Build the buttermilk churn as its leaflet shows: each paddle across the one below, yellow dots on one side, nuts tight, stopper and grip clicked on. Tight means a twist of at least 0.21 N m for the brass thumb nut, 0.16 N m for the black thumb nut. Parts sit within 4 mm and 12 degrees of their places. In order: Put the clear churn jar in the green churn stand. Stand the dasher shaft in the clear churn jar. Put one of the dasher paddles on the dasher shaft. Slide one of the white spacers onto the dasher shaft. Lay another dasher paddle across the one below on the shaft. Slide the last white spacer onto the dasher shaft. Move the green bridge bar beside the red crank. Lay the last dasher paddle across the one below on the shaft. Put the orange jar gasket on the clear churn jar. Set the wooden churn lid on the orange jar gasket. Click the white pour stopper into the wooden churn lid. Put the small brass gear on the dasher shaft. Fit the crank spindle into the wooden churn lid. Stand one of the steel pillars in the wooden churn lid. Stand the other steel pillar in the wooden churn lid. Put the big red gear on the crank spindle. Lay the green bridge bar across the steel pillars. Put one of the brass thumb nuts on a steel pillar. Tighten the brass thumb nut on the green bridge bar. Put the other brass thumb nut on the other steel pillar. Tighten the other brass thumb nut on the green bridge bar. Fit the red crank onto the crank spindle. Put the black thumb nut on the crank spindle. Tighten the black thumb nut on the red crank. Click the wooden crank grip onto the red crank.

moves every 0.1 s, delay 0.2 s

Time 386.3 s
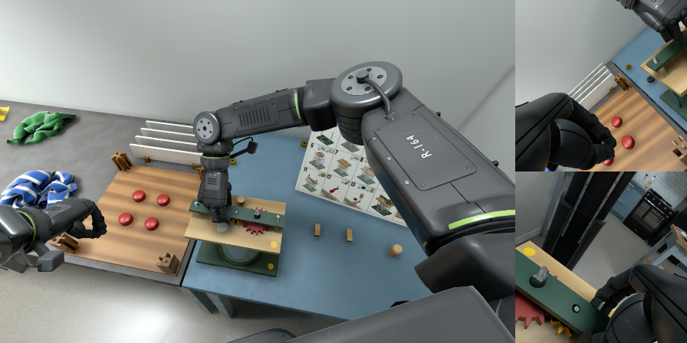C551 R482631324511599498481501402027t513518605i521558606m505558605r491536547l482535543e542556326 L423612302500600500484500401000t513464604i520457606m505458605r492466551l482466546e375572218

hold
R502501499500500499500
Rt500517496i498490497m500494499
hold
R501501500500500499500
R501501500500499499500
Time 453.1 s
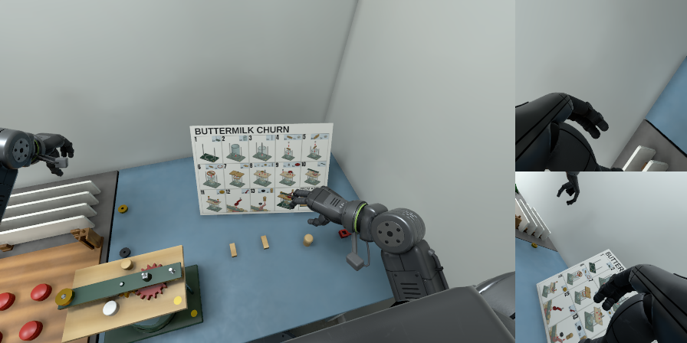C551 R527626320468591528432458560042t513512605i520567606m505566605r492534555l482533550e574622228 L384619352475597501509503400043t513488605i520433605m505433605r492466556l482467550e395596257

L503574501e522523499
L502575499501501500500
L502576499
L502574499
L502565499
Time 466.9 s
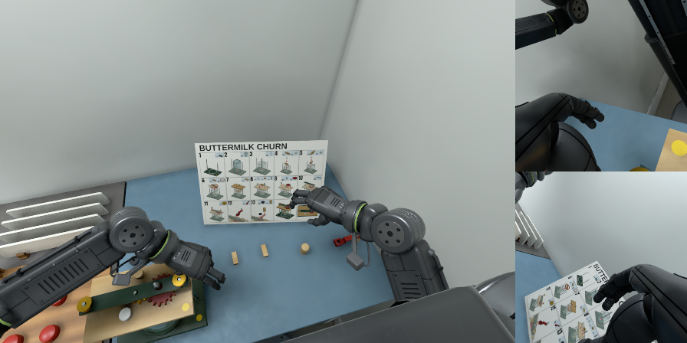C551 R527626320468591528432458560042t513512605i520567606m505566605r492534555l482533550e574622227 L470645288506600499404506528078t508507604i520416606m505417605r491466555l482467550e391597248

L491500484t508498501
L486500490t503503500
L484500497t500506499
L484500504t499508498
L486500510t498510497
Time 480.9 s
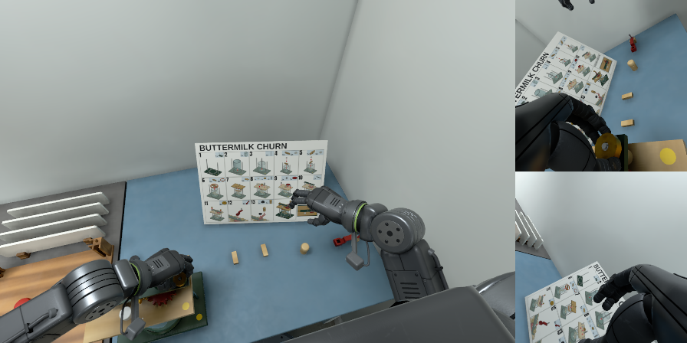C551 R527626320468591528432458560042t513512605i520567606m505566605r492534555l482533550e574622228 L456647289500600500431500428021t514477604i519443605m505444604r491466553l482467548e383593226

L501499500500549500500t501476491i499513496m501508497r500500498l500500498
L501499500500536499500t501473489i498515495m501510496r500500498
L501499499t501471488i498516495m500511496r500500498l500500498
Lt501469487r500499498
Ll500499498
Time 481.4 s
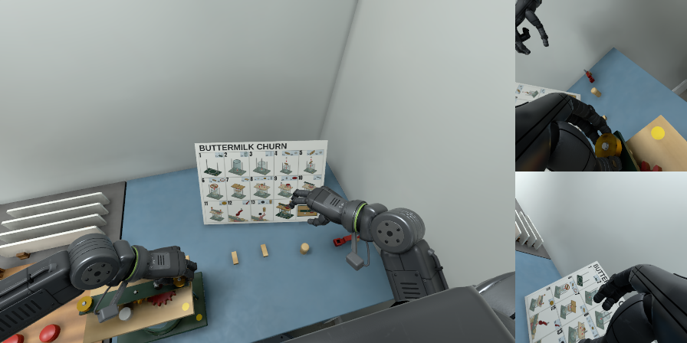C551 R527626320468591528432458560042t513512605i520567606m505566605r492534555l482533550e574622228 L456647289500600500402500478021t515477604i520443605m505445604r492466550l482467545e381588236

Lt500470487m500512495r500499498
hold
Lt500485495i498508498m500506498r500500499
Lt501500500i499500500m500501500r500500501l500501501
L502499499500499501500t500501500i500499500m500499500
L501500499t500501500i500498500m500498500
L501500499500490500500t500501500i501498500m500497500
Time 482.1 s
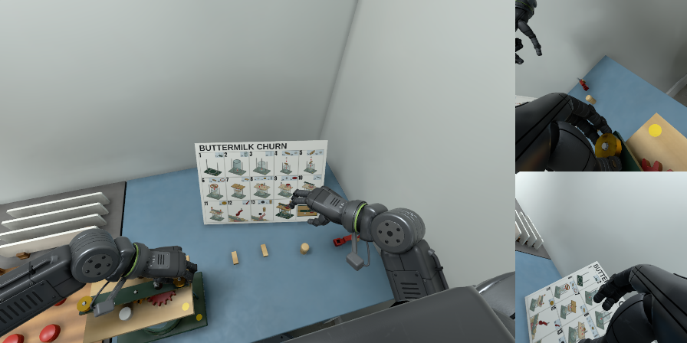C551 R527626320468591528432458560042t513512605i520567606m505566605r492534555l482533550e574622228 L456647289500600500402500481023t514479604i521442605m504444605r492465548l482467544e381588237

L500500499500473500500t500501500i500497500m500497500
L501499499500458500500t499506500i500496500m500494500r500500502l501500501
L501499499500449500500i499497500m501496500
L501498499501456499500t498495500i499505500m501504501r500501507l500500506
L501498499502472499500t499494500m501508501l500500505
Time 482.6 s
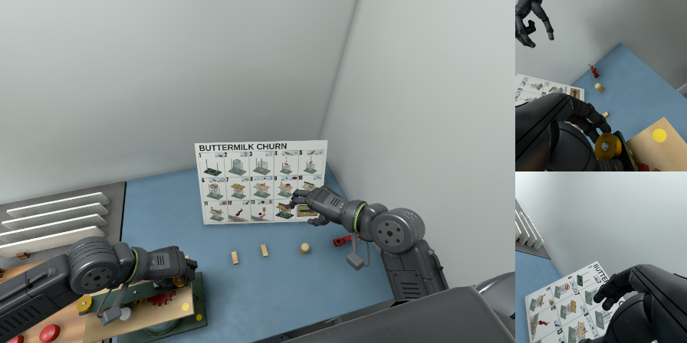C551 R527626320468591528432458560042t513512605i520567606m505566605r492534555l482533550e574622228 L456647289499600499413499452032t514483605i521438605m504438605r492465549l482467545e381590230

L500499500m500507500
L501500500501498500500t500500499i500505500m500506500
Lt501494499i499503500m500504499
L500500500500502500500t502480494i499508497m500509496r500500498l500500499
L500500499500511500500t503468488i498513495m499514493l501500498
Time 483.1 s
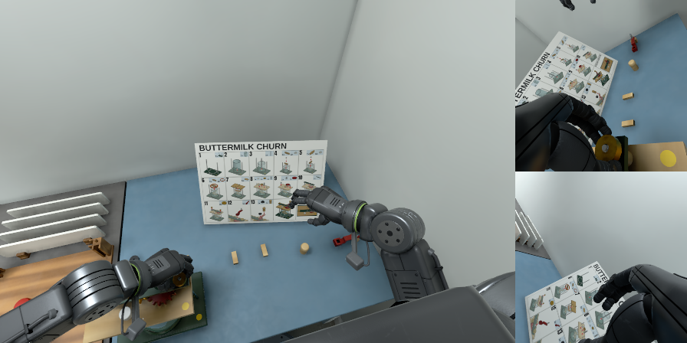C551 R527626320468591528432458560042t513512605i520567606m505566605r492534555l482533550e574622228 L456647289500600500432500427025t512481605i520444606m505444606r492466556l482467550e382592227

L500500499500527501500t504465485i498515494m499515492r500500497
L500500499500541501500m499516493l501500498
L500499500499550501500t501471488i498513496m500514494r500500498l500500498
L501499500499543500500t500470488i498514496r500500498l500500498
L501499500500528499500i498515495r500500498l500500498
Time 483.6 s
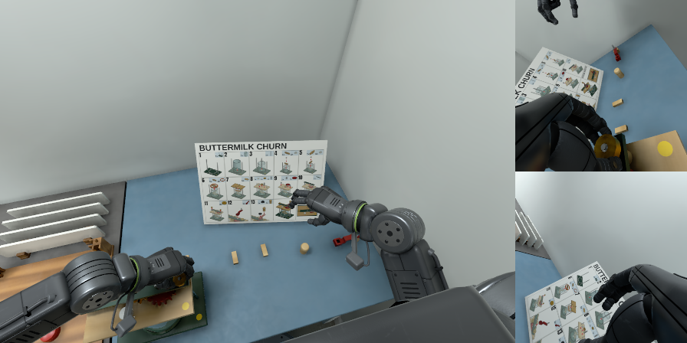C551 R527626320468591528432458560042t513512605i520567606m505566605r492534555l482533550e574622228 L456647289499600500416499445020t515478604i520445605m504445605r492466553l483467548e381589231

L501499499500513499500t498471488r500500498
Lt496472489i499514496m500512495r500500498l500499498
Lt495474490i499513496r500500498
Lt495475491i499512496m500511495r500499498
Lt495476491l500499499
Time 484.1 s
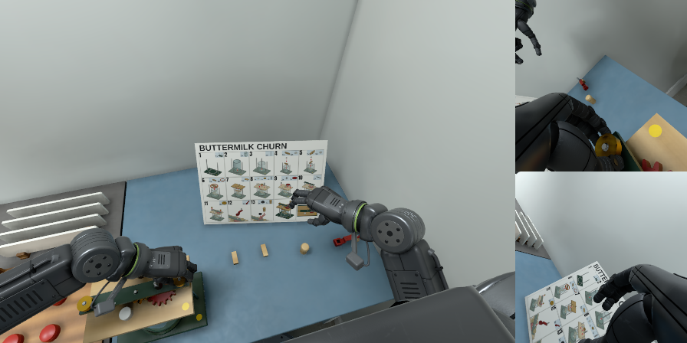C551 R527626320468591528432458560042t513512605i520567606m505566605r492534555l482533550e574622228 L456647289500600500402500481020t516478604i520444605m504445605r492467550l482467545e381587238

Lt495477492i498511497m501511496
Lm501510496r499499499l500499499
L501499500t495477492i499510497
hold
Lt495477492r500499499
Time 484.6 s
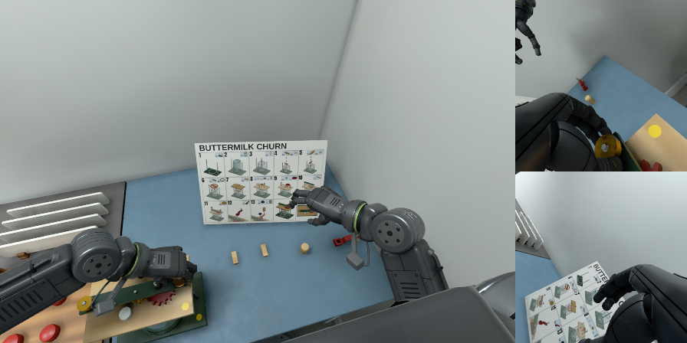C551 R527626320468591528432458560042t513512605i520567606m505566605r492534555l482533550e574622228 L456647289500600499402500481021t514478604i520444605m505445605r492465548l482465543e381587238

hold
Lr500499499
hold
Lt497482495i499507498m500508497
L501499500500500500500t499494498i500502499m500503499
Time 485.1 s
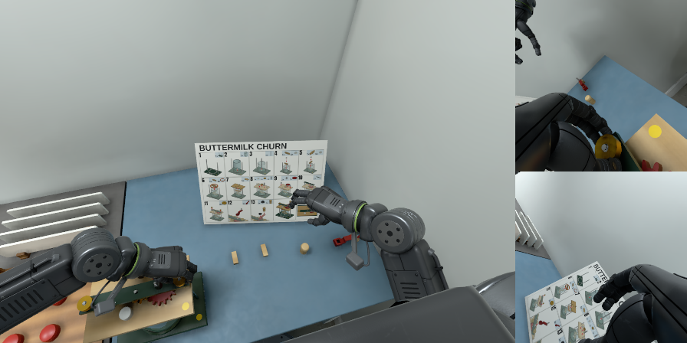C551 R527626320468591528432458560042t513512605i520567606m505566605r492534555l482533550e574622228 L456647289500600499402500481022t513479605i521445605m505445605r491464547l482465543e381587238

L501499500500499500500t500501500i500499500m500499500
Lt500501500i500499500m500499500
L501499499500496500500t499501500i500498500m500498500
L500500499500482500500t499502500i500498500m500497500
L500500499500465500500t499505500i500494500m500494500r500501501l500500501
L501500499500453500500t499505500i499495500m500494500r500502503e502511470
L501498499501450499500t499496500i499503500m500504500r500502508l501502507
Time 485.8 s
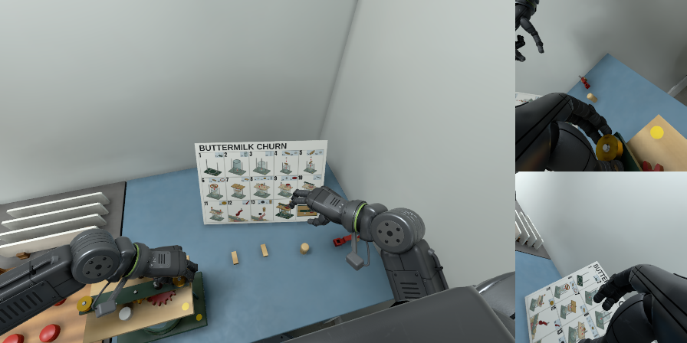C551 R527626320468591528432458560042t513512605i520567606m505566605r492534555l482533550e574622228 L456647289500600499405499470028t514482605i521442605m505442606r491464547l482465543e381587235

L501498499501464499500t499493500i499505500m500506500
hold
Lt500499499i500505500m500505499r500500502l500500502
hold
L501500500501501501500t501493499i500502500
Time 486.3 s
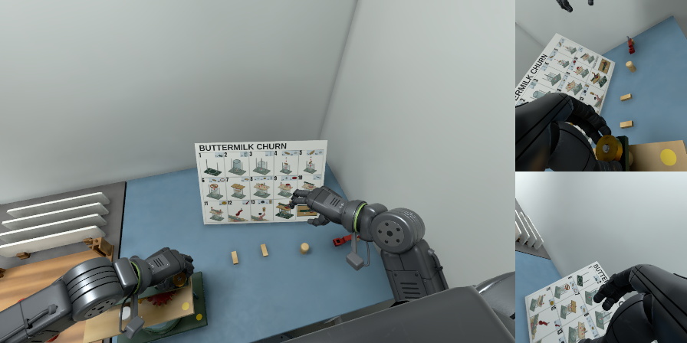C551 R527626320468591528432457560042t513512605i520567606m505566605r492534555l482533550e574622229 L456647290501600499431500427025t512481605i520443605m505443606r492466555l482467549e382592227

L501500499500504501500t502479495i499506498m499508497r500500498l500500498
L501500498500519501500t503472491i498509496m499510495
L501500498500535500500t503472490i498510496m499511495r500500497
L501500499500547500500t503473490i498512496l501500498
L501499499500549500500i499513496m500512495r500500498
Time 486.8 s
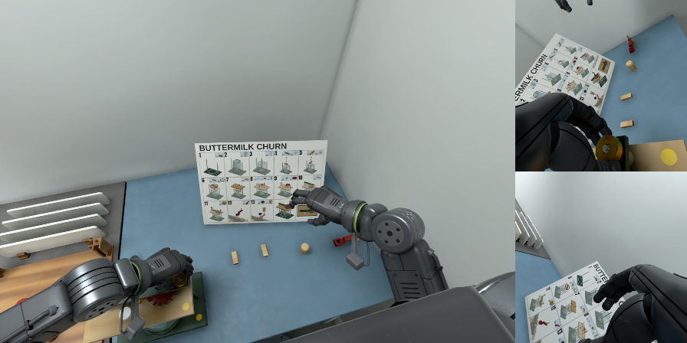C551 R527626320468591528432458560042t513512605i520567606m505566605r492534555l482533550e574622228 L456647290500600499428499431021t512479604i520444605m505446605r492466554l482467549e382591228

L502499499500536500500t500472489i499515495r500500498l501500498
Lt499470488i499517495m501512495r500500498l500500498
Lt497471488i499516495r500500498
L501499498500502500500i499515495m500510495r500500498l500500498
Lt496473489i498514495m500510495r500499498
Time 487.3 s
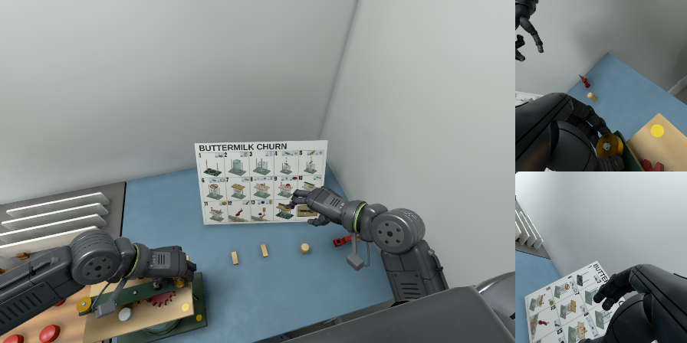C551 R527626320468591528432458560042t513512605i520567606m505566605r492534555l482533550e574622227 L456647289500600500402500480020t516478604i519444605m505448604r492467551l482467546e381587237

Lt496474490i498513496m500509496l500499498
Lt495475491
Lt497487496i500507498m500505498l500499500
Lt501500500i501500500m500501500r500501501l500501501
L501499498500499500500t500501500i501499500m500499500l500501501
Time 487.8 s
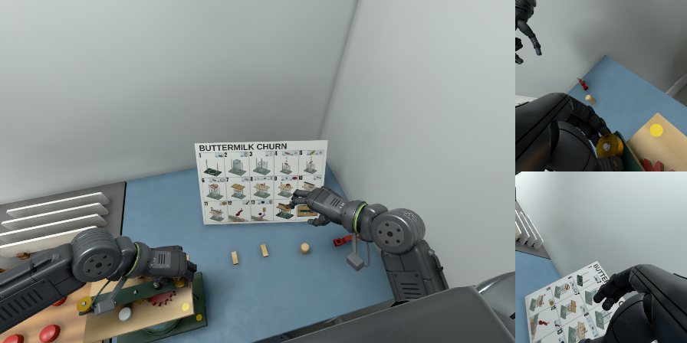C551 R527626320468591528432458560042t513512605i520567606m505566605r492534555l482533550e574622228 L456647289500600500402500481020t515478604i519444605m505447605r492466548l482466543e381587238

Lt500501500i500498500m500499500
L501500498500489500500t499501500i500498500m500498500
L500500498500473500500t500502500i500497500m500497500
L500500499500458500500t498505500i500495500m500492500r500500502l500500501
L501499499501449500500t498504500i500497500m501491500r500500503l501500503
L501498500501455499500t497494500i500504500m501504500r500499506l501500506
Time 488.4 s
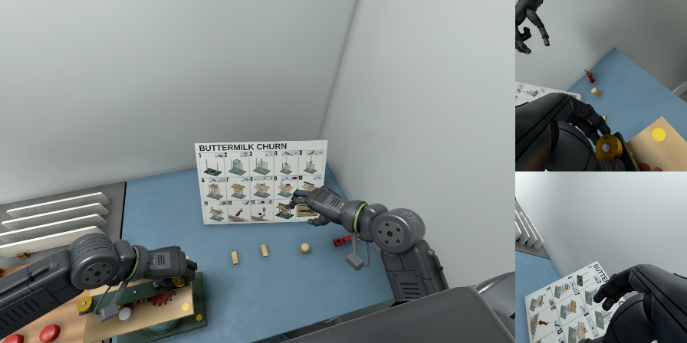C551 R527626320468591528432458560042t513512605i520567606m505566605r492534555l482533550e574622228 L456647289500600499409499458029t516483605i520439605m504442605r492467550l482467545e381587234

Lt498493500i500507500m501504500
Li500505500m500505500l500500503
Lt500499500i500505500m500505500
Lt500492498i500503499m500503499
L500500500501501501500t501479494i499508498m499508497r500500498l500500498
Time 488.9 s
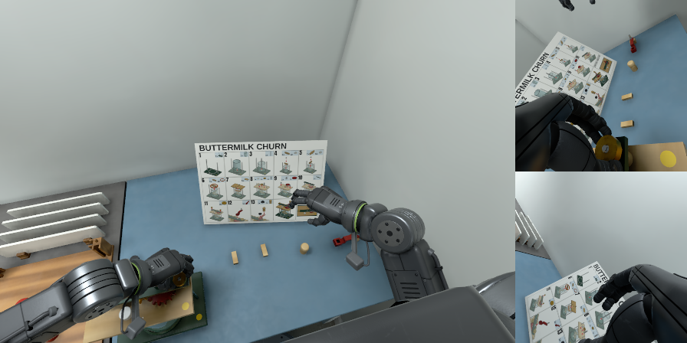C551 R527626320468591528432458560042t513512605i520567606m505566605r492534555l482533550e574622228 L456647290501600499432500427025t513481605i520443605m505443605r492466556l482467550e382591228

L500500499500511501500t503467487i498513495m499513494
L501500499500527501500t503465485i498515495m499514493r500500497l501500498
L501500500500542500500i498516495m500516493l501500498
L501499501500550500500t502468486r500500498
L501499500500544500500t499469487i497515495m500514494r500500498l500500498
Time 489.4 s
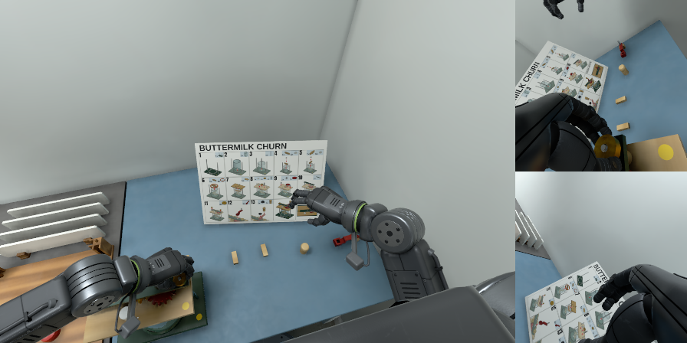C551 R527626320468591528432458560042t513512605i520567606m505566605r492534555l482533550e574622228 L456647289499600500416499445020t516477604i521445605m504445604r492466553l483467548e381588232

L502499499500528500500t496471488i497515495m499512495r500500498l500500498
Lt493473489i498514495m500510496r500500498
L501499498t490475491i499513496m501508497r500500498l500500498
Lt489477491i499512496m501507497r500500498
Lt488478492i499511497r500500498l500499498
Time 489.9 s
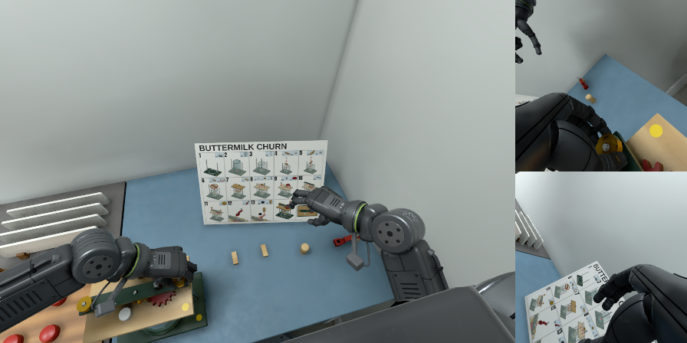C551 R527626320468591528432458560042t513512605i520567606m505566605r492534555l482533550e574622228 L456647289500600500402500481019t521477604i520444605m504447604r492466550l482467545e381586238

Lt496484496i499508498m500505498l500499499
Lt498494499i500503499m500502499r500500501l500500501
L501499499500500500500t501500500i500499500m501500500
Lt501501500m500499500
L501500499500496500500t500501500i500498500m500498500
L501500499500482500500t500502500i500498500m500498500
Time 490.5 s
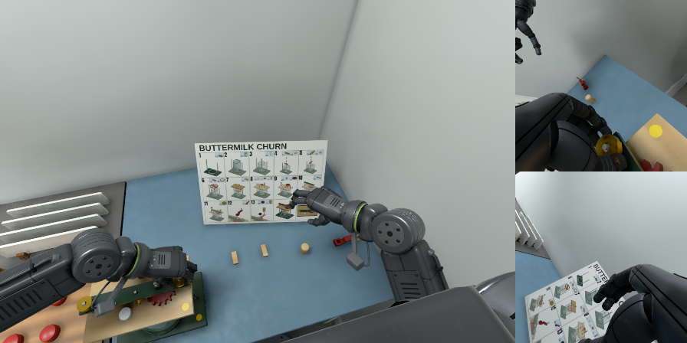C551 R527626320468591528432458560042t513512605i520567606m505566605r492534555l482533550e574622228 L456647289500600500402500481022t520479605i520443605m505445605r492466550l482467545e381586238

L500500499500465500500t498506499i500494500m500494500r500500501l500500501
L500499499500452499500t495507499m501494500r500500503l500500502
L501499499501450499500t492495500i500504500m501503500r499500506l500500505
L501498500502464499500t494495500i500505500m501504500
Li500506500
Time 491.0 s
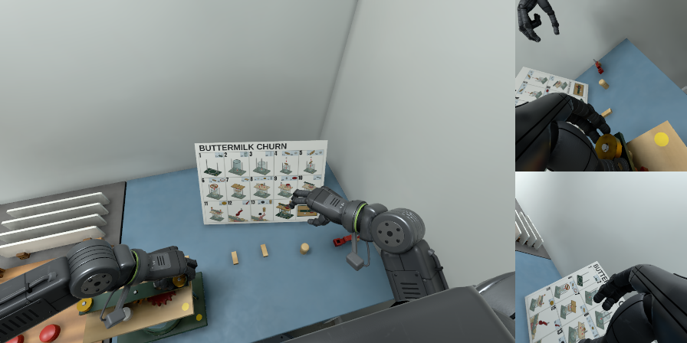C551 R527626320468591528432458560042t513512605i520567606m505566605r492534555l482533550e574622228 L456647289500600498417499445034t517485604i520437605m505439605r492466552l482467546e381588231

L501499500501494500500t499499500i500506500m500499500
Lt501490498i499505499m500504499r500500499l500500499
L501500499500501500500t501482496i499507498m499507498r500500497l500500498
L500500499500504500500t502481495l501500498
L501500499500519500500t502480494i499508497m500507497l501500498
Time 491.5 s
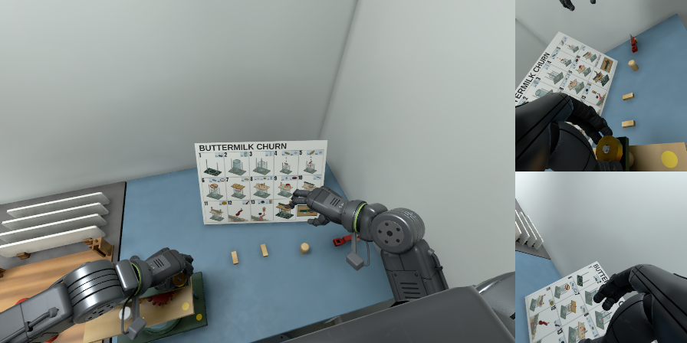C551 R527626320468591528432458560042t513512605i520567606m505566605r492534555l482533550e574622228 L456647290500600500432500427025t513481605i521444606m506443605r491466556l482467550e381590229

L501500499500535501500t502478493i498510497m500508497r500500498l501499498
L501500500500547501500t502477492i498513496m500510496r500500498e496488527
L501499499499549500500t500475491i498514496m500510496r500500498l500500498
L502499499500536500500t497472489i498516495m500511496r500500498l500500498
L501499499500520499500t495470487i498517494m500512495r500500498
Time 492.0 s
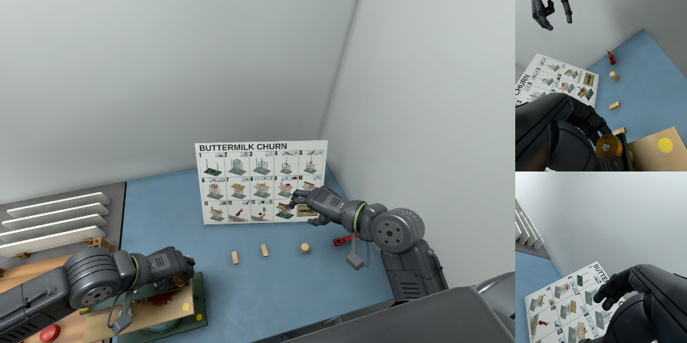C551 R527626320468591528432458560042t513512605i520567606m505566605r492534555l482533550e574622228 L456647289499600500413499451021t517478604i520443605m504446604r491466552l482466547e380587233

L501499499t493470487m500512495r500499498l500500498
Lt491472488i498515494m501511495r500499498
Lt490474489i498515495m501510496r500499498l500499498
Lt489475490i498514495
Lt496487496i499507498m500505498l500499500
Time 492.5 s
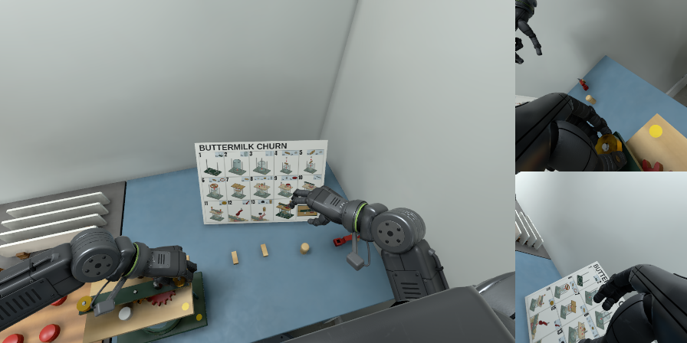C551 R527626320468591528432458560042t513512605i520567606m505566605r492534555l482533550e574622228 L456647289500600499402500481019t521477604i520444605m504447604r492465548l482466543e381586239

Lt500499500i501500500m499500500r500500501l500501501
L501499499500500501500t500501500i500499500m500499500l500501501
L501499499500499501500t499501500i500499500m500498500
L501500499500490500500t499501500i500498500m500498500
L500500499500473500500t499502500i500497500m500497500
L500500499500458500500t496507500i500494500m501494500r500500502l501501502
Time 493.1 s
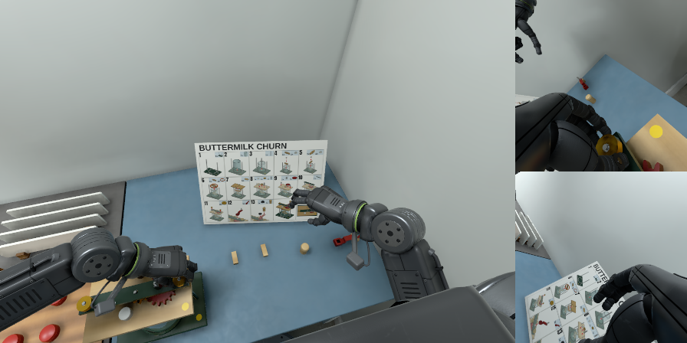C551 R527626320468591528432458560042t513512605i520567606m505566605r492534555l482533550e574622228 L456647289500600499402499478023t522479604i520442605m503444605r492465549l481466544e380586238

L501499499501449500500t493507500i500496500m501494500l501501503
L501498499501456499500t492495500i500505500m502503501r500501506l501501506
L501498499502472499500t494494500i500505500m501504501
Li500505500
L501500500501498500500t499500500i500505500m500505500
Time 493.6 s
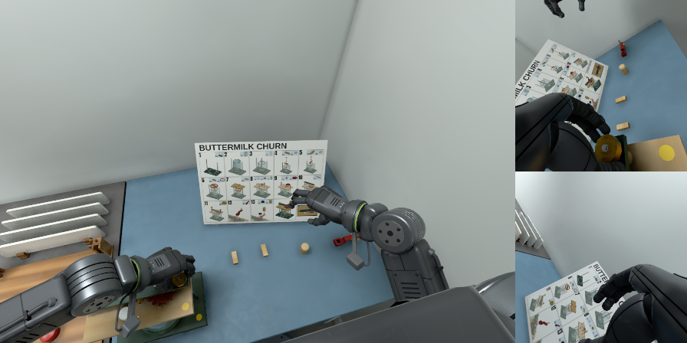C551 R527626320468591528432458560042t513512605i520567606m505566605r492534555l482533550e574622229 L456647290500600499430499428026t513480605i520442605m505442606r492466554l482468549e381589230

Lt501488497i499506499m500506498l500499499
L501500500500502500500t503475492i498511497m500512495r500500498l500500498
L500500499500511500500t504465485i498515494m499514492
L501500499500527501500m499513494r500500497l501500498
L501499499500542501500t504467486i498516494m499514494l501500498
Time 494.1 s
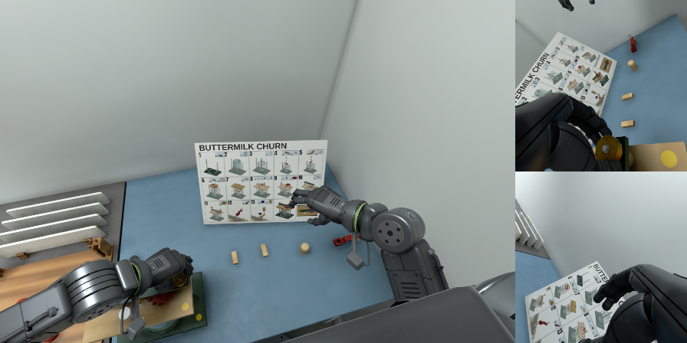C551 R527626320468591528432458560042t513512605i520567606m505566605r492534555l482533550e574622228 L456647289500600500431500428022t513479604i520445605m505445605r492466554l482467549e381590229

L501499499499550501500t502469487r500500498
L502499499499543500500t499470488m501513495r500500498l500500498
L502499499500528499500t495472489m501511496r500500498l500500498
Lt492474490i498516495m502508497r500500498
Lt489476491i498515496r500500498l500499498
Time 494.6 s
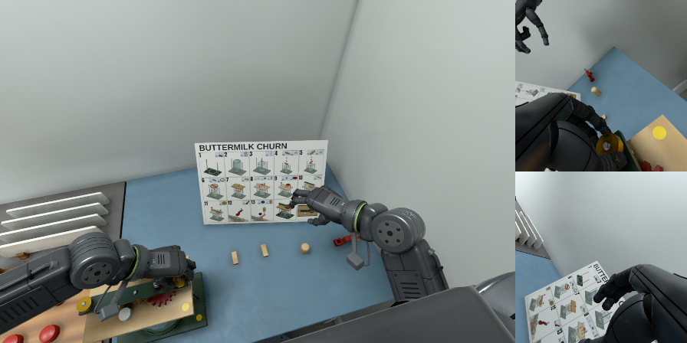C552 R527626320468591528432458560042t513512605i520567606m505566605r492534555l482533550e574622227 L456647289499600499403499478019t522477604i520443605m504448604r492467551l482467546e380584238

Lt488477492i499513496m501508497r500499498
L501499499t488479492i499512496m501508496
Lt496485496i500508498m500506498
Lt497494499i499502500m500502499r500501500
L500499499500500500500t501500500i499499500m500499500r500501501
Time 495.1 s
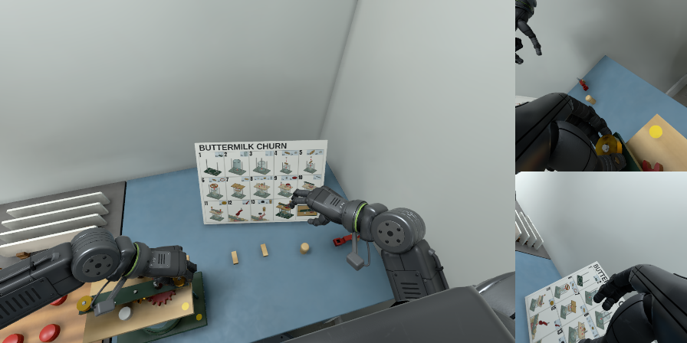C551 R527626320468591528432458560042t513512605i520567606m505566605r492534555l482533550e574622228 L456647290500600500402500481020t519477604i520445605m505446605r492466548l482466544e380585240

L500500499500499500500t500501500i499498500l500500501
L500500499500496500500t499501500i500498500m500498500
L501500499500482500500t499502500i500498500m500498500
L501500499500465500500t498505500i500495500m500494500r500500501
L501499499500453500500t495507500i500494500m500493500r500500502l500501502
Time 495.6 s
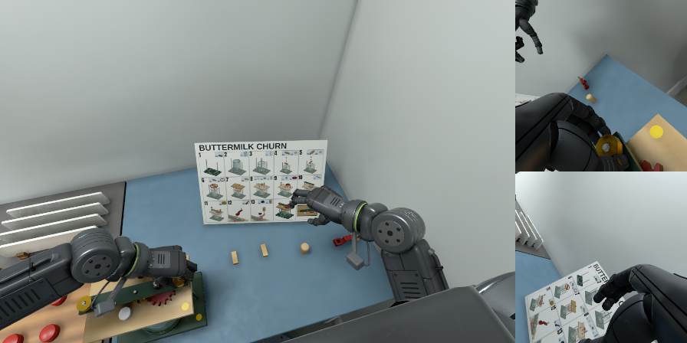C551 R527626320468591528432458560042t513512605i520567606m505566605r492534555l482533550e574622228 L456647289500600499403500475025t521480605i519442606m504443605r492467549l482466545e380585239

L501498499501450499500t492497500i501504500m501504500r500500506l500501505
L501498499501464499500t493494500i501506500m501505500
Lt496493500
Lt499498499
Lt501488497i499506499m500506498r500499499
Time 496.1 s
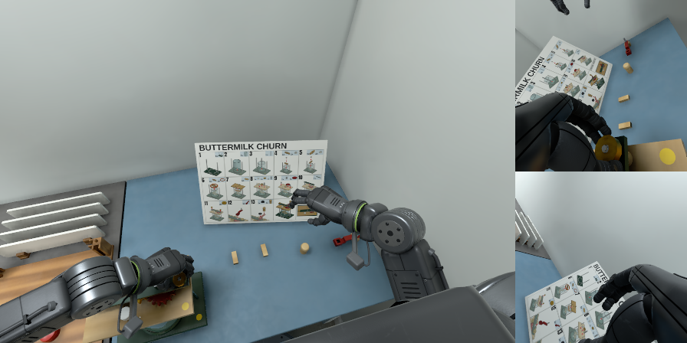C551 R527626320468591528432458560042t513512605i520567606m505566605r492534555l482533550e574622229 L456647290501600499431500428025t513480605i520443606m505443606r492467555l482467549e381589230

L501500500501501501500t503477492i498511496m499511495r500500498l501500498
L501499500501504501500t504469488i498514495m499514494r500500497
L501499499500519501500
L501499499500535500500t504467486i498515495m500514494r500500498l501500498
L501499499499547500500i498516494r500500498
